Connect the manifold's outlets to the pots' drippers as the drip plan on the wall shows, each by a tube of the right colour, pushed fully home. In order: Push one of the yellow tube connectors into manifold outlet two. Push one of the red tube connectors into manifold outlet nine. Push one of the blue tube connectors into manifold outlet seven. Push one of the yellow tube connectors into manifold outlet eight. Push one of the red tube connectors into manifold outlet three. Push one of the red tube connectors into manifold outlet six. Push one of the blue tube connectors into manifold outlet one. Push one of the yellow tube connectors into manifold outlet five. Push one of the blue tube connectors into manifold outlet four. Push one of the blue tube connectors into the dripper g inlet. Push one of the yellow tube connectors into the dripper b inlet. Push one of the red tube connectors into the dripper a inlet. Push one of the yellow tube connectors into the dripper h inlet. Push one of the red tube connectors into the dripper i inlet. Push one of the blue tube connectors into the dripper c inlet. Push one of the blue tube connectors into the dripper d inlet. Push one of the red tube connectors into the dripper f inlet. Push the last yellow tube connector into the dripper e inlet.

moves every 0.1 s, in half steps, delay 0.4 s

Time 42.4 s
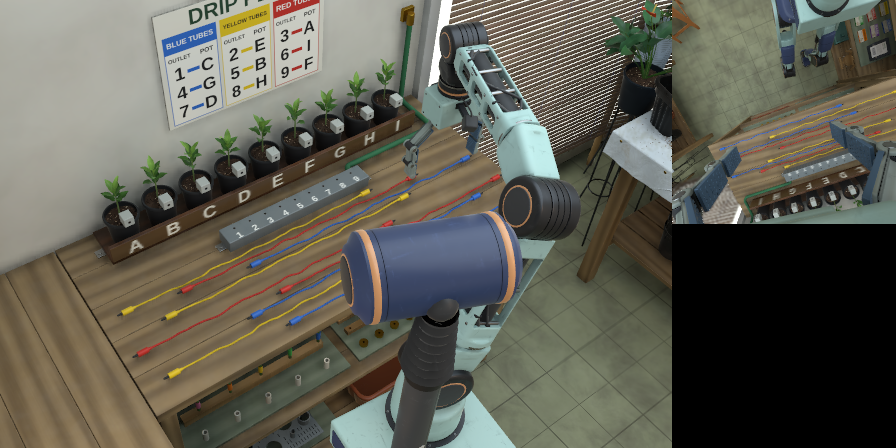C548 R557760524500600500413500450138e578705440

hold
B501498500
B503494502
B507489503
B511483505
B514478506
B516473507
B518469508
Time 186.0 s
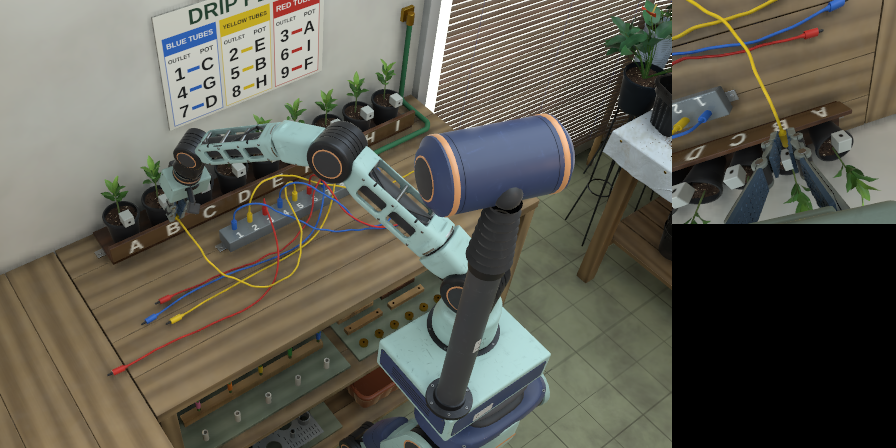C548 R412840561473594522419490443012e505744511

R484500520
R486500519
R486500519
R487498515
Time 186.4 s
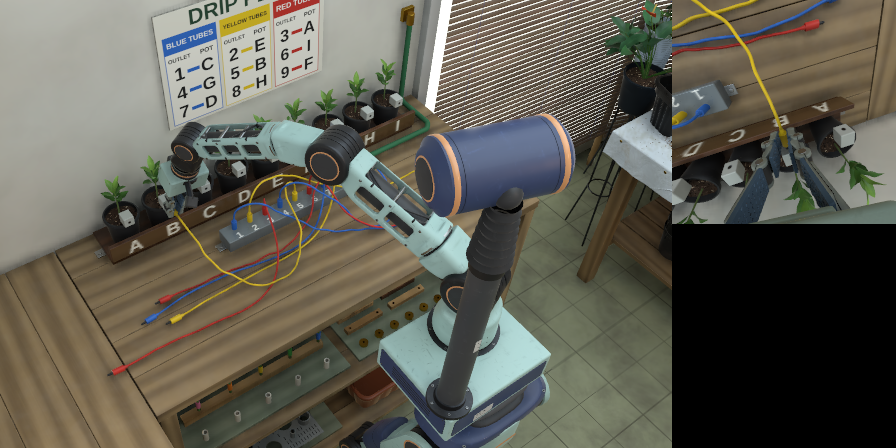C548 R410841564474594520419490443012e504747513

R493498509
R494498505
R498498500
R502500498
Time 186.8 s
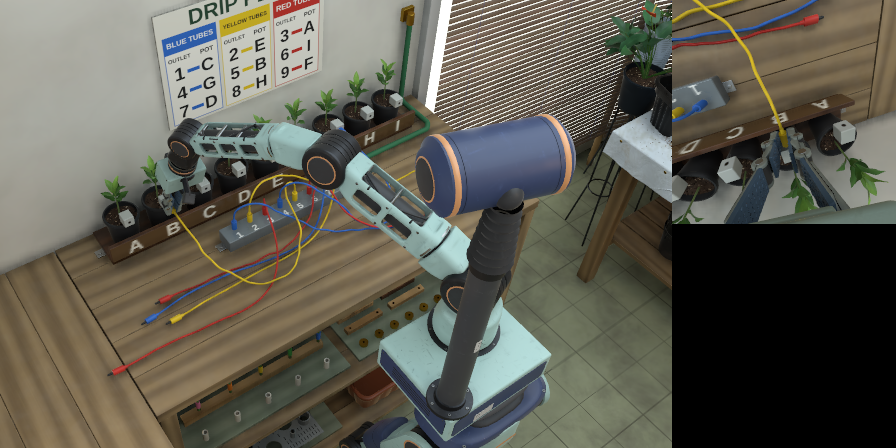C548 R409841566475595520419490443012e503752514

R502500496
hold
hold
R502498498500500500513
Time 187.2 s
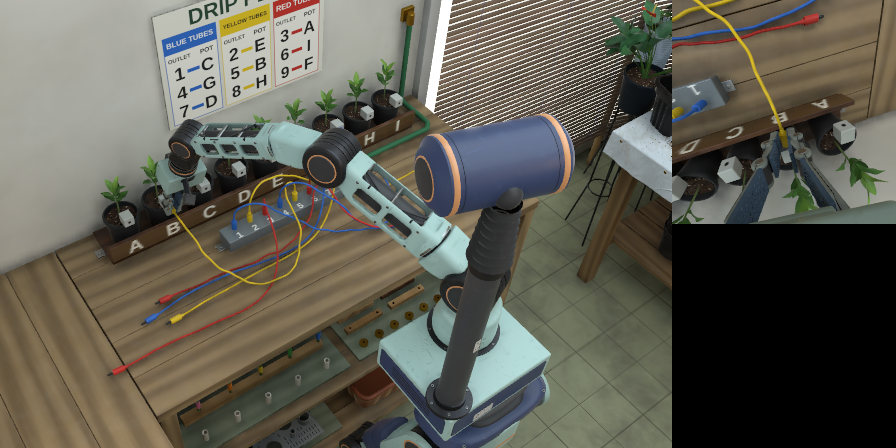C548 R409841566473594521419490443012e503749514

hold
hold
hold
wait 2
R502498498
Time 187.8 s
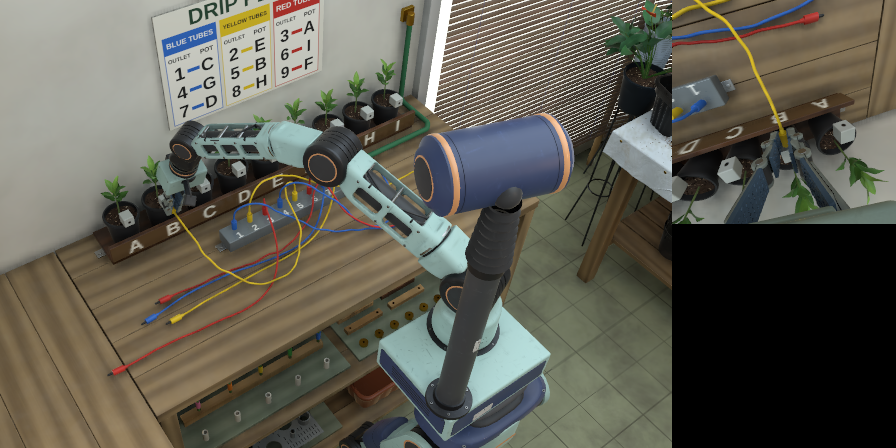C548 R409841566473594521419490443012e503749514

R504488498
R506470495500498500500
R511448491500492500500
R512438479502484498500
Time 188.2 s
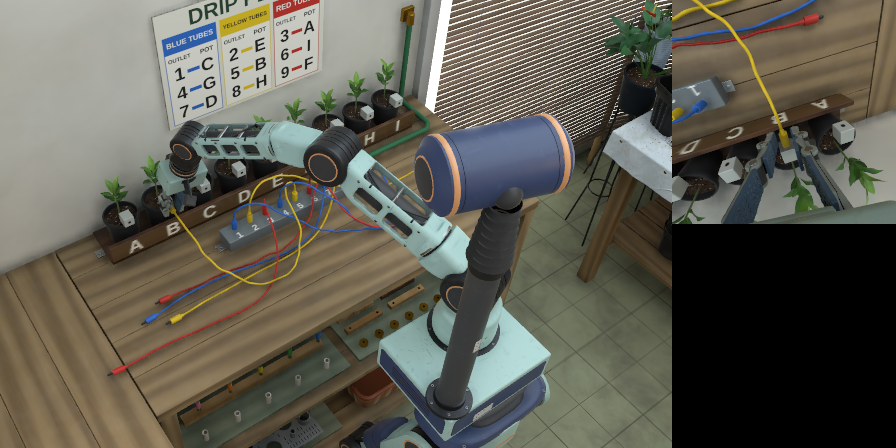C548 R409840565473594521419490443026e504749513

R506442461502476498500
R494464438502470498500
R484488417502466500500
R477508406502466500500
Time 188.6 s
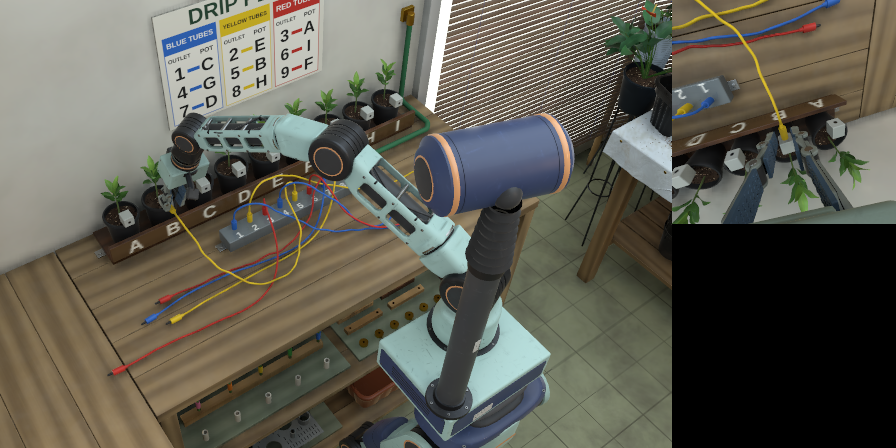C548 R412831563472594520422490438026e507741512

R472516400502466498500
R472516398502466498500
R472516398502468500500
R472516398502468500500
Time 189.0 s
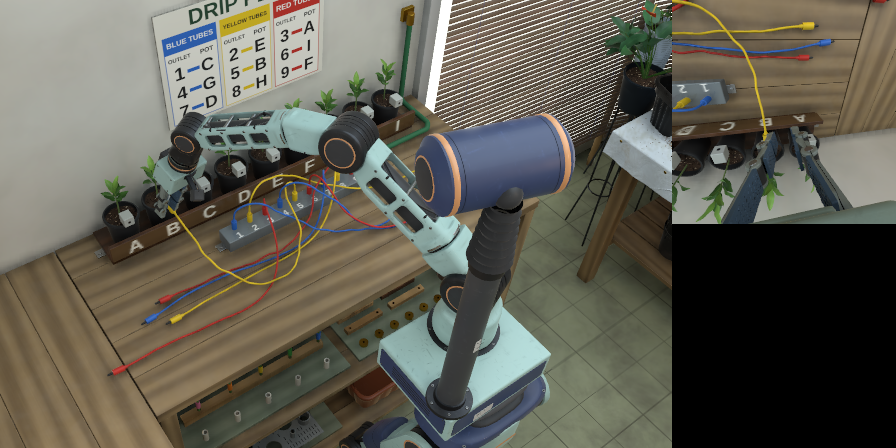C548 R409827547468594515440492421026e510735508

R472518398502466500500
R472518398502466500500
R472516398502466500500
R472516400502466500500
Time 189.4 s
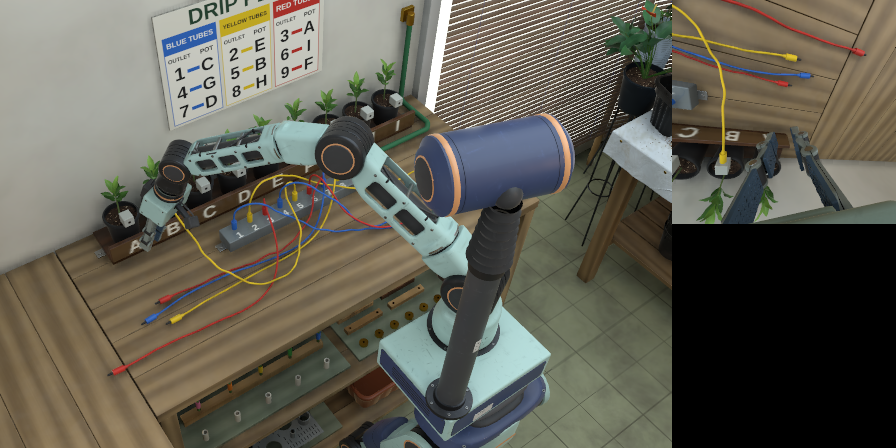C548 R402830524466594508461494408026e507735502

R472518398502466500500
R472518398502466500500
R472516396502466500500
R474520402502468500500
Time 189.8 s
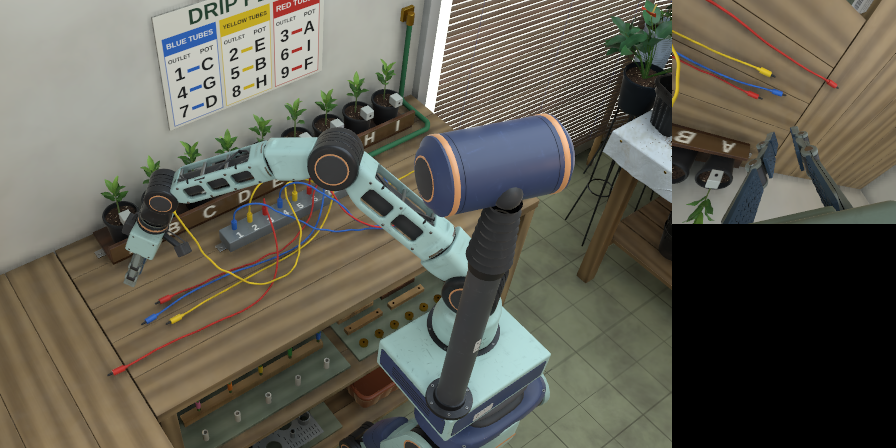C548 R396834502465594501486496401026e503737497

R479524408502468500500
R489536429502466500500
R502554460502466500500e485536514
R511570487502466500500
